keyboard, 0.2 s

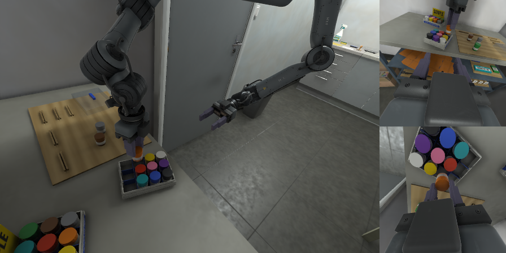R -115 431 387, 0 100 0, -38 0 -92, 32. L 134 424 559, -74 21 -64, -66 0 75, 60. Base. Camera 527, 9 63 77, 99 -14 0

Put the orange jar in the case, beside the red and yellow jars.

R> f3 x31
